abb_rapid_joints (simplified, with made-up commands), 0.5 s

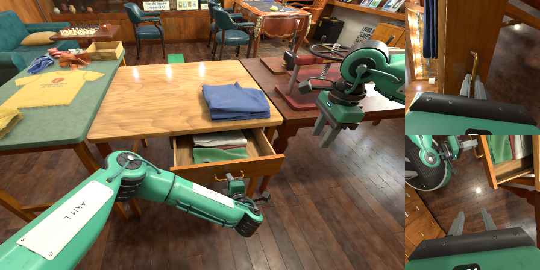R joints 109 75 -96 119 -80 99 -35, 464 -391 959, -1 0 -100, 98 -17 -1, 40. L joints 70 -13 -121 84 6 -95 31, 549 -177 688, 94 0 -33, -33 0 -94, 10. Torso joints 513. Base. Head -8 42. Camera 136 -14 1311, 73 -10 -67, -14 -99 0
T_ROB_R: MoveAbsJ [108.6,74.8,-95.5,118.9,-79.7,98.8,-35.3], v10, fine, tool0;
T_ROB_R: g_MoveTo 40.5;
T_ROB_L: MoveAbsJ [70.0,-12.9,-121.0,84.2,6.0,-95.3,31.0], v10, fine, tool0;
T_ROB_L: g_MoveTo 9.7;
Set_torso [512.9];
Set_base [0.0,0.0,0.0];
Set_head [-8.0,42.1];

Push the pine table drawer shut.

T_ROB_R: MoveAbsJ [108.5,74.8,-95.5,118.8,-79.7,98.8,-35.4], v10, fine, tool0;
T_ROB_L: MoveAbsJ [70.9,-12.0,-119.3,75.6,5.9,-85.7,27.9], v150, fine, tool0;
T_ROB_L: g_MoveTo 0.4;
Set_base [0.1,0.0,0.0];
